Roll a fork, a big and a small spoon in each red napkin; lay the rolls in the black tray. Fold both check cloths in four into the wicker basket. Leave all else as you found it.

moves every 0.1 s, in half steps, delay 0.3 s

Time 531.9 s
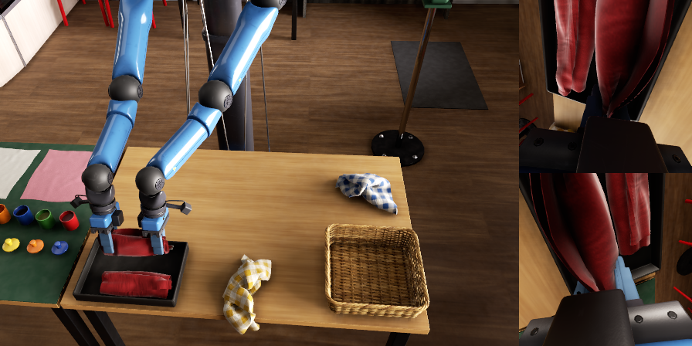C545 R389769443498595470491470405026e396700539 L424770441497596471509529595013e466697525

L500496498498500500500
hold
L501496498
hold
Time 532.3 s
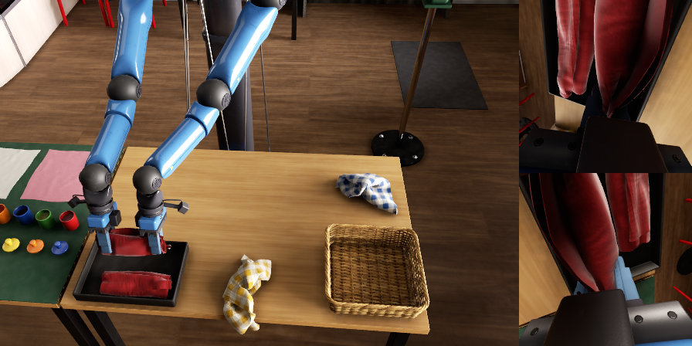C545 R387769443497595470491470405026e395699539 L423770441497596471509530595013e465695525

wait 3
R499502504
hold
R499504504 L501498498
R499506504 L501500498e500506500
R499506504 Le500508500
R499506504 L501500498
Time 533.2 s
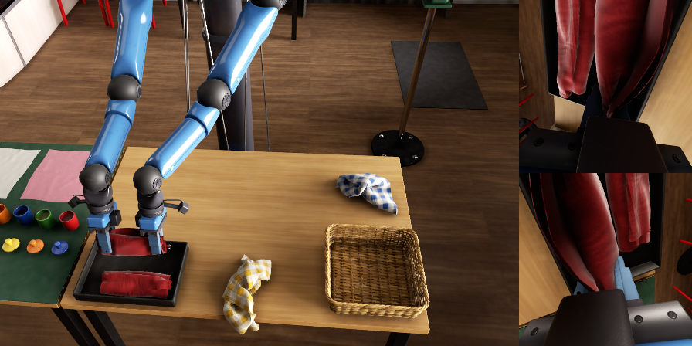C545 R387769443497595470491470405026e395699539 L423770441497596471509529595013e465695525

R499506504e500502498 L501500498e500508500
R499506504e500506498 L501502498e500510500
R499508504e500506498 L499502496e500508500
R499508504e500506498 L499502496e500508500
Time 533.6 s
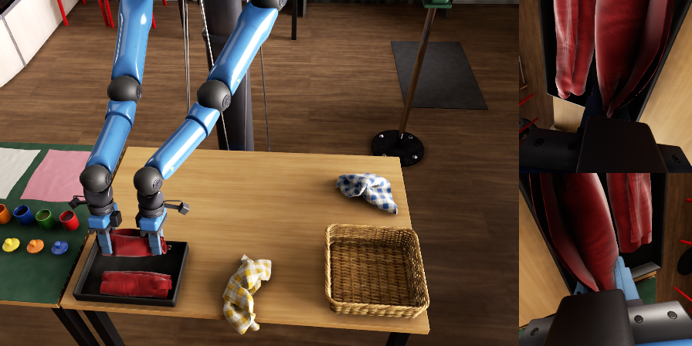C545 R387770443497595470491470405026e395700539 L423771441497596471509529595013e465697525

R499508504e500506498 L501502498e500510500
R501510504e500506498 L501504498e500510500
R501510504e501506498 L501504498e500510500
R499510504e500508498 L501504498e500512500
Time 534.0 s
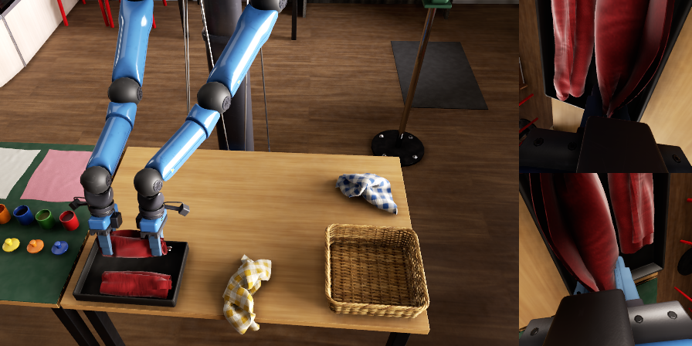C545 R387771443497595470491470405026e395702539 L423772441497596471509529595013e465698525

R499510504e500508498 L500506498e500512500
R499512504e500508498 L500506498e500512500
R499510504e500508498 L501506496e500510500
R499510504e500508498 L501506496e500512500
